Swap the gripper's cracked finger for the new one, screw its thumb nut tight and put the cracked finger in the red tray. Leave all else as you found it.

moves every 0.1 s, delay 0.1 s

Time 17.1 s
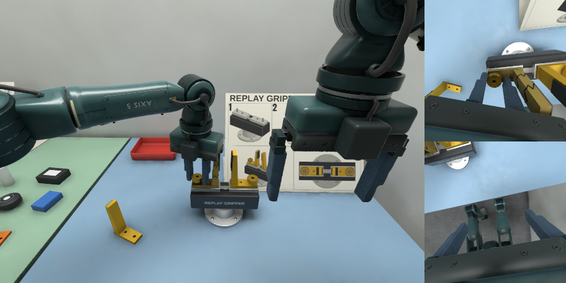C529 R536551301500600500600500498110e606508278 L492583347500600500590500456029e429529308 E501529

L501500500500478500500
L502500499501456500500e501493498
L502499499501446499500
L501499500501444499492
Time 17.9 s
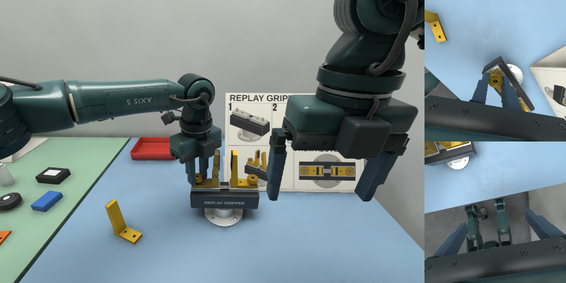C529 R536551301500600500600500498110e606508278 L493583347500600500569500573025e429525307 E501529

L500499500501443500500
L500499500501443500500
L499499499502444500500e501490497
L499499499502444500500
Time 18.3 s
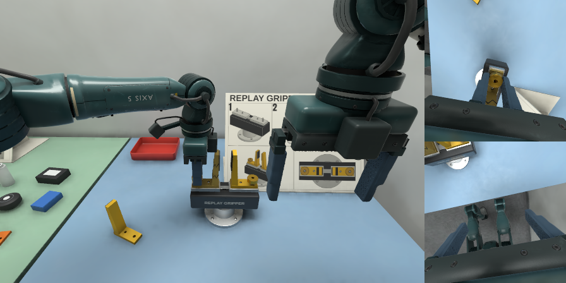C529 R536551301500600500600500498110e606508278 L493583347500600499490501600025e431522306 E501529

L499499499501444500500
L499499499501444500500
L499499498501444500500e503488496
L499499498501444500500
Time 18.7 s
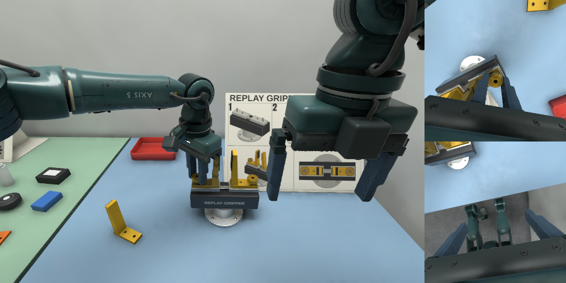C529 R536551301500600500600500498110e606508278 L493583348501600500419500559025e431519305 E501529

L500499498500444500500
L500499498500444500500
L500498498501444500500
L500498498501443499500e506487495
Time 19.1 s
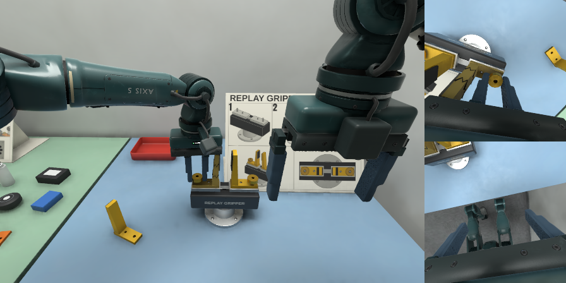C529 R536551301500600500600500498110e606508278 L492583348500600500405500469025e433513303 E501529

L501498498501444499500
L501498499501444499500
L501498499501444499500
L501498499501444499500
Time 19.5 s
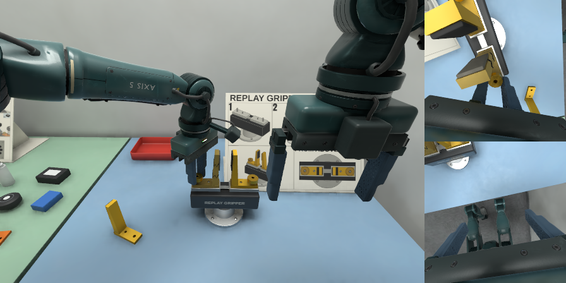C529 R536551301500600500600500498110e606508278 L492583347500600500451500413025e436510302 E501529

L501498500501444499500
L501497500502447499500
L501497501502467499500
L501497501501488499500
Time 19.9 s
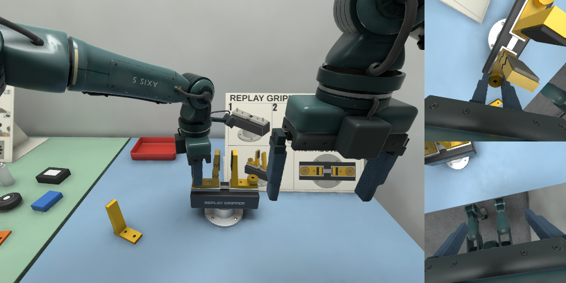C529 R536551301500600500600500498110e606508278 L492583347499600499527500404025e439505300 E501529

hold
hold
L500500500500500500500
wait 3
L501499500500525499510
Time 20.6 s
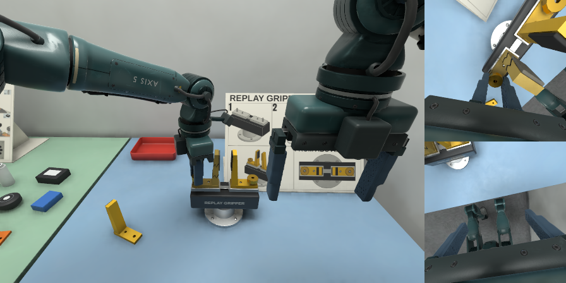C529 R536551301500600500600500498110e606508278 L492583347499600499531499405024e439505300 E501529

L502498501500548500509
L501499501500556500500
L500501500499556501500
L500501499499556501500
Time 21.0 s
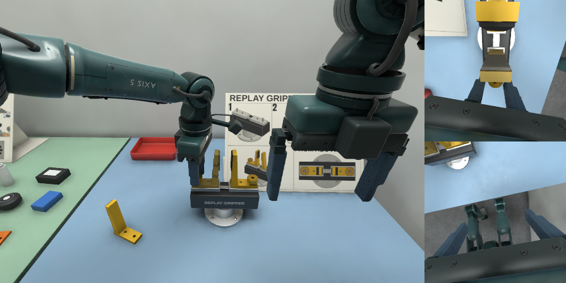C529 R536551301500600500600500498110e606508278 L493583347500600500466500406033e436508301 E501529

L501500499500556500500
L500500499500556500500
L500500500499556501500e496508503
L500501500499556501500
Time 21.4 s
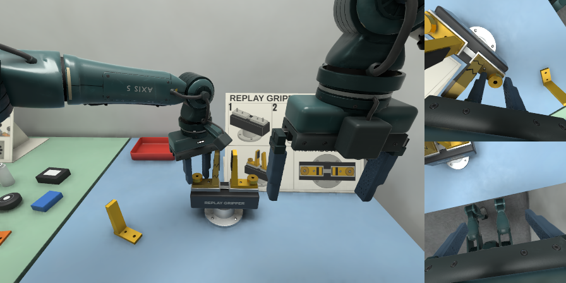C529 R536551301500600500600500498110e606508278 L493583347500600500407501463033e433513303 E501529

L501501500499556500500
L500501500499556500500
L500500500500556500500
L500500499500557501500e498506502
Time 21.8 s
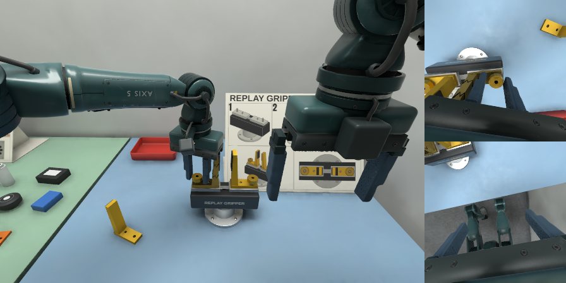C529 R536551301500600500600500498110e606508278 L493583347501600500411501545033e432518305 E501529

L500500500499556501500
L500500500499556500500
L500500500499556500500
L500501499499556500500
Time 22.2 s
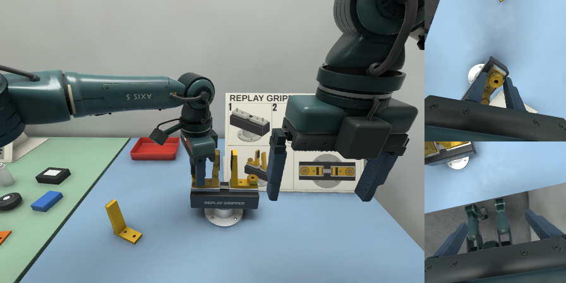C529 R536551301500600500600500498110e606508278 L493583347500600500485500599033e430522306 E501529

L500500500500556500500e498504501
L500501500500556500500
L501500500499556501500
L500500500499556501500
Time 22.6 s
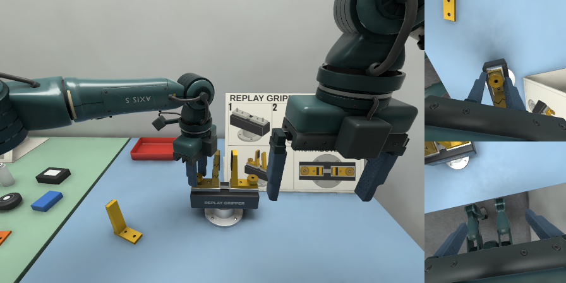C529 R536551301500600500600500498110e606508278 L493583347500600500564500577033e430525307 E501529

L500500500499556500500
L500500499499556500500
L500500500500557500500e500503501
L500501500500556500500
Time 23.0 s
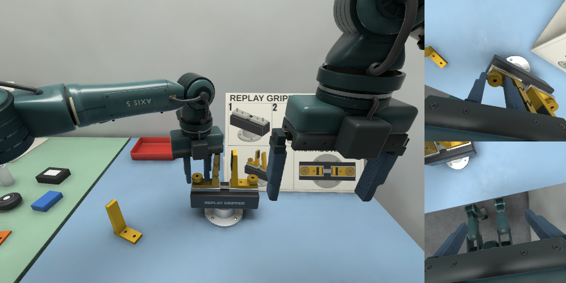C529 R536551301500600500600500498110e606508278 L493583347500600500599500514033e429527308 E501529

L500500500499552501495
L500500500499532501500
L501500500500506500488
L501500500501478499500
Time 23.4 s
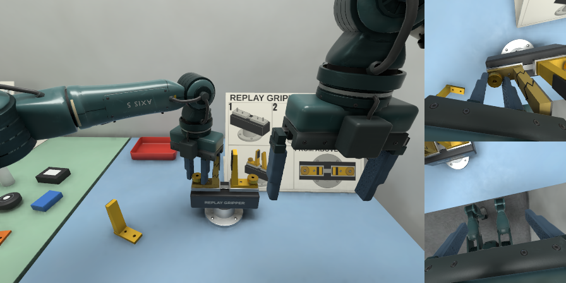C529 R536551301500600500600500498110e606507278 L492583347500600500590500456026e429528308 E501529

L502500499501457499500
L502499499500446500500
L502499500500443500493e504492499
L502499500501443499504
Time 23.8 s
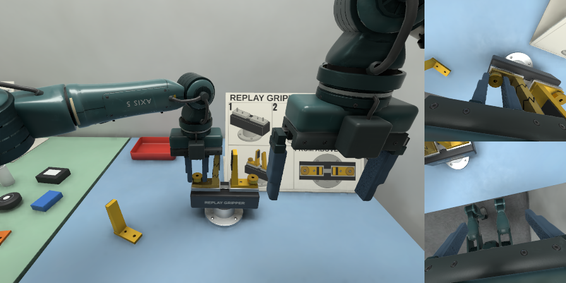C529 R536551301500600500600500498110e606507278 L492583347500600500596500528025e429527308 E501529

L501499500501443499500
L501499500501443500500
L501499500501443500500e501491497
L500499500502444500500
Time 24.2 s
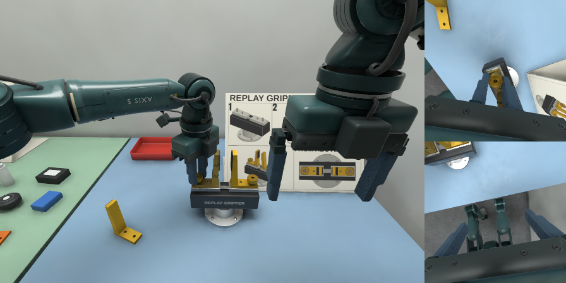C529 R536551301500600500600500498110e606508278 L493583347500600499542501591025e430524307 E501529

L500499499502444500500
L500499499501444500500
L500499499501444500500
L500499499501444500500e501489496
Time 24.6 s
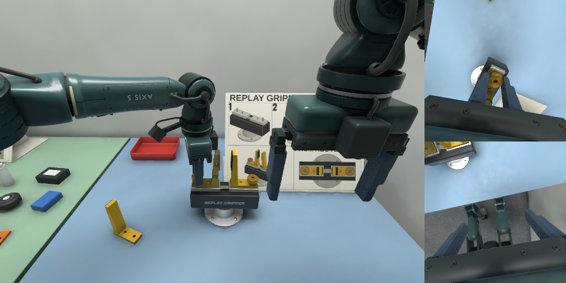C529 R536551301500600500600500498110e606508278 L493583348500600500470500595025e431522306 E501529

L500499498501444500500
L500499498501444500500
L500499498501444500500
L500499498501444500500
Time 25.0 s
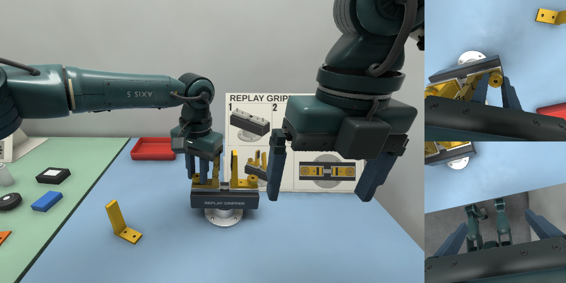C529 R536551301500600500600500498110e606508278 L493583348500600500405500531025e432517305 E501529

L500498498501443500500e505488495
L501498498501444499500
L501498498501444499500
L501498498500444499500
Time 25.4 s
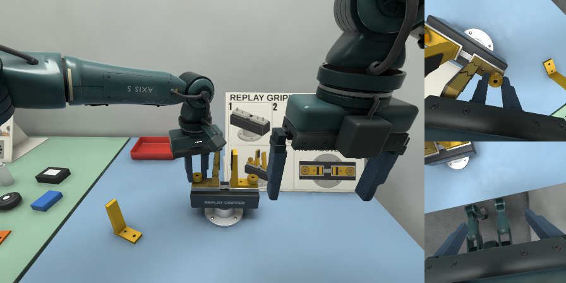C529 R536551301500600500600500498110e606507278 L492583348500600501409500459025e433514303 E501529

L501498498500444499500
L502498499501444499500e507486494
L502498499501444499500
L502498500502444499500
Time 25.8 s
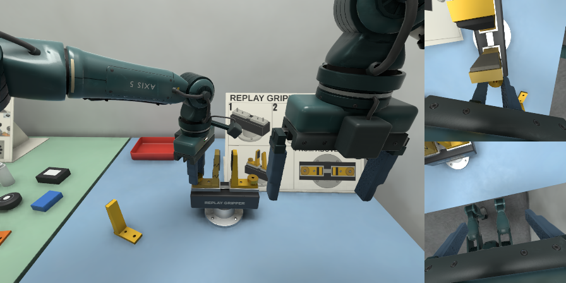C529 R536551301500600500600500498110e606508278 L492583347499600499481499402024e437508301 E501529

L502497500502448499500
L502497500502467499500
L502498501501488499500
hold
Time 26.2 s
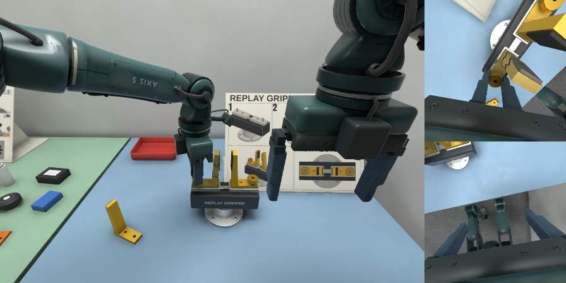C529 R536551301500600500600500498110e606508278 L492583347499600499530500405024e439506300 E501529

hold
L500500500500500500500
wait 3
L502499500500525499510
L502498501500549500509
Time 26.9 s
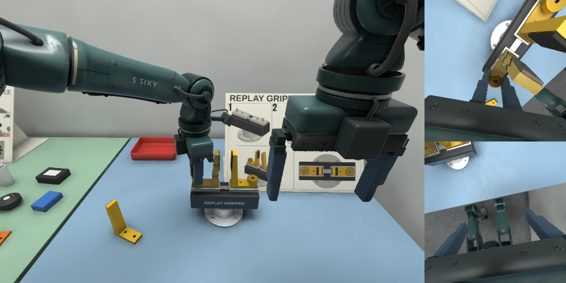C529 R536551301500600500600500498110e606508278 L492583347499600499531500405024e439506300 E501529

L502498500500558500500
L500500500499558500500
L500501500499558501500
L500501500500558501500
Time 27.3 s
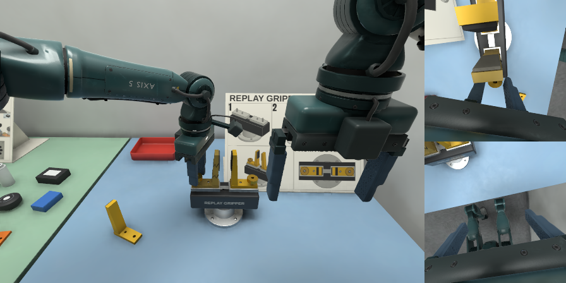C529 R536551301500600500600500498110e606508278 L493583347500600500454500411033e435510302 E501529

L500501499500558500500
L500501499499558500500e496508503
L500500500499558501500
L501500500499558501500
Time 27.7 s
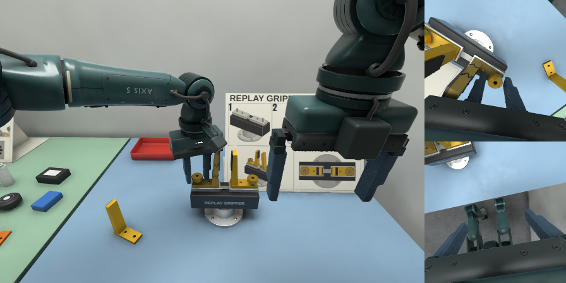C529 R536551301500600500600500498110e606508278 L493583347501600500402501478033e433515304 E501529

L500500500499558500500
L500500500499558500500
L500500500500558500500
L500501500500558500500
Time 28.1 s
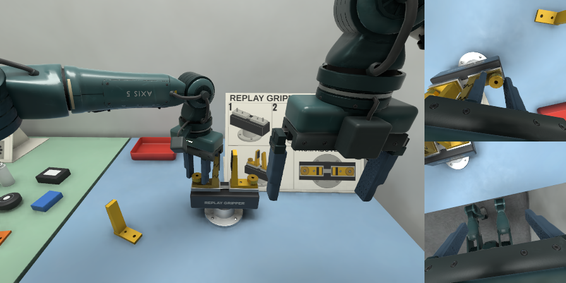C529 R536551301500600500600500498110e606508278 L493582347500600500421500561033e431519305 E501529

L500501500499558501500e500505502
L500500500499558501500
L501500499499558500500
L500500499499554500495
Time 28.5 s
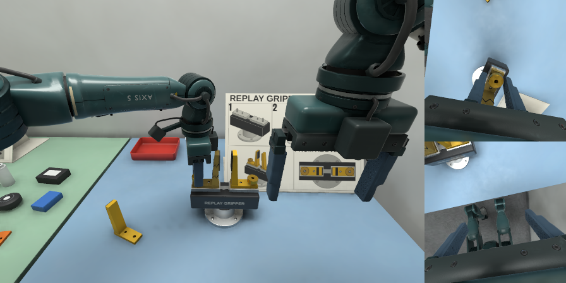C529 R536551301500600500600500498110e606508278 L493583347500600500496500600033e430522307 E501529

L500500500500533500500
L500500500500507500490
L500500500500477500500
L500500499500455500500
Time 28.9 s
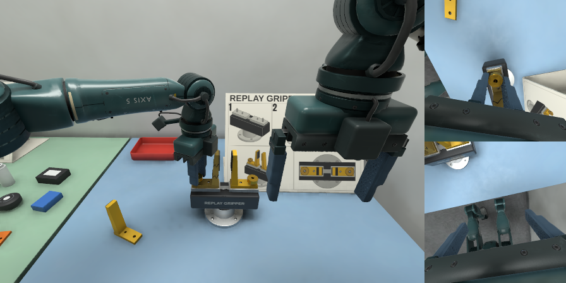C529 R536551301500600500600500498110e606508278 L493583347500600500543499590026e429524307 E501529

L500499499501445500500e502490497
L500499499501441500492
L500499499500440500500
L500499498500441499500
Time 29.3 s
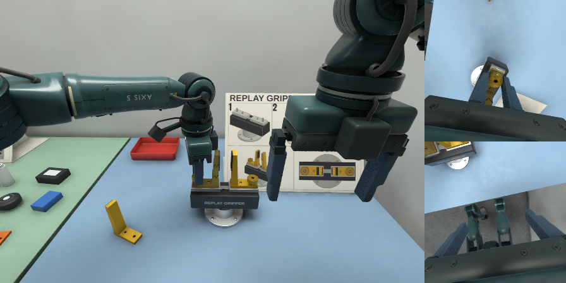C529 R536551301500600500600500498110e606508278 L493583348500600500470500595025e430521306 E501529

L500498498501441500500e502488496
L500498498501440500500
L501498498501441500504
L501498498501441500500
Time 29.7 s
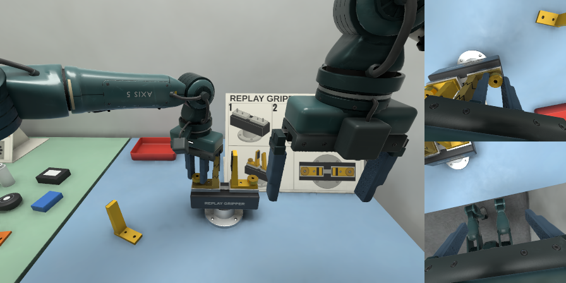C529 R536551301500600500600500498110e606508278 L492583348500600500408500538025e431518305 E501529

L501498498501441499500e506488496
L501497498500441499500
L501497499500441499500
L501497499501441499500
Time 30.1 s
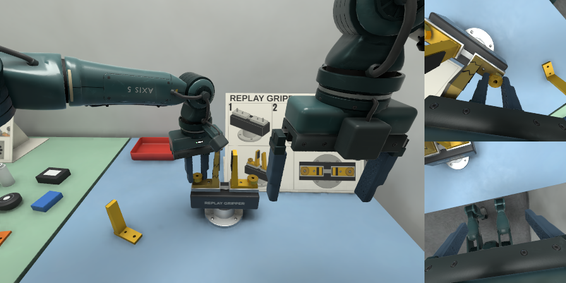C529 R536551301500600500600500498110e606508278 L492583347500600500411500454025e433514303 E501529

L501497499501441499500
L501496499501441499500e508485493
L501496500502441499500
L501498500501446499500
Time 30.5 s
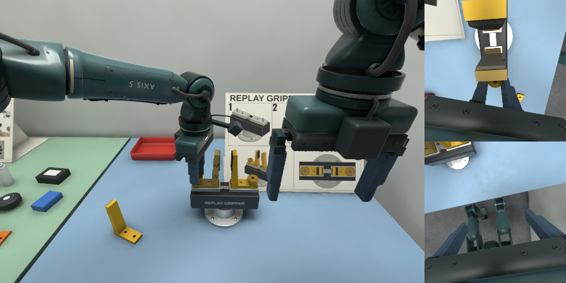C529 R536551301500600500600500498110e606508278 L492582347500600500479500402025e436509301 E501529

L501499500500466499500
hold
hold
hold
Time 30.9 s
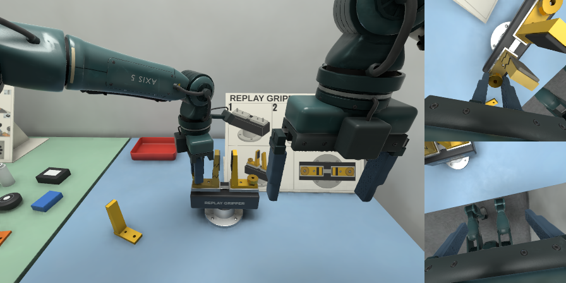C529 R536551301500600500600500498110e606508278 L493582347500600500531500405025e438505300 E501529

L497488501500505500500
L491479501500513500500
L479486503500528500500
L470501505499543501500
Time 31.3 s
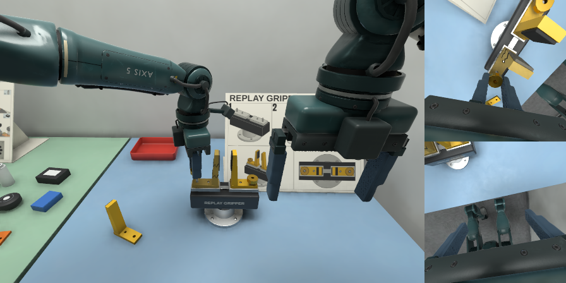C529 R536551301500600500600500498110e606508278 L490576348500600500517500401025e433504299 E501529

L469514505499549501500
L473519504499550501500
L478525504500550501500
L481530504500549500500
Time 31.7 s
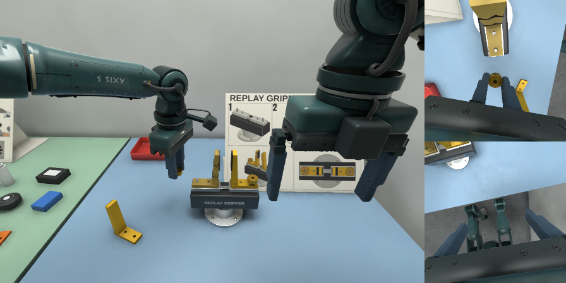C529 R536551301500600500600500498110e606508278 L479581350500600500455500411025e425510300 E501529

L483533503499550500500e486521505
L484533502499550501500
L485531502500547501500
L486529502500543500500
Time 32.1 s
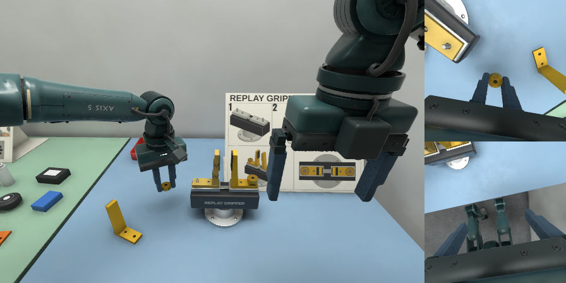C529 R536551301500600500600500498110e606508278 L471595351500600500406500465025e418519302 E501529

L489525502500534500500
L492521502500523500500
L496518501500512500500
L499515500500504500500
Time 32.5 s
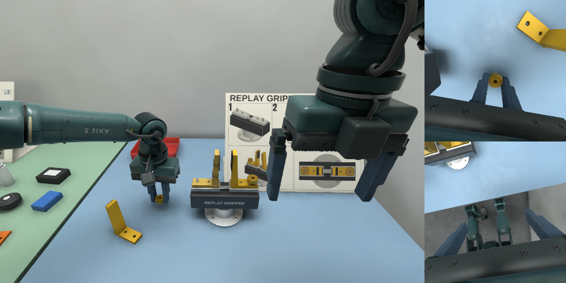C529 R536551301500600500600500498110e606508278 L466606352500600500401500516025e414527303 E501529

L500509500500501500500
hold
hold
L500501500500500500514
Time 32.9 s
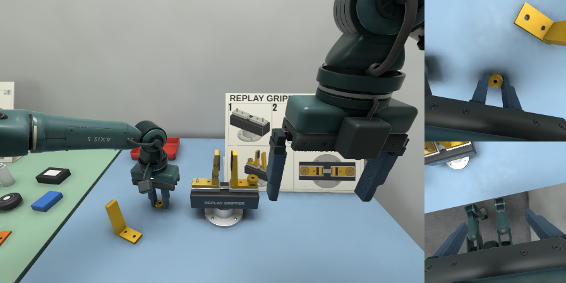C529 R536551301500600500600500498110e606508278 L466610352501600500402500520025e414529304 E501529

hold
hold
hold
L500497500
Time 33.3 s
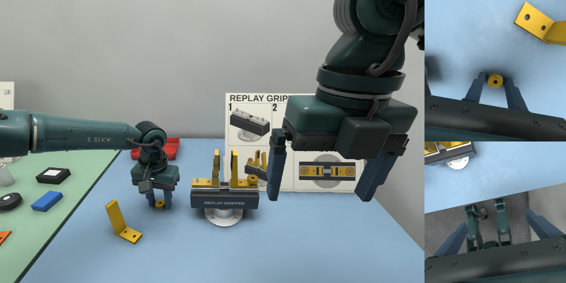C529 R536551301500600500600500498110e606508278 L466610352500600500402500520039e414529304 E501529

L500484500
R499500502500502500492 L499469499500502500500
R492502510500511500500 L496457495500513500500e492478490
R484504521500521500479 L492452490499527500504
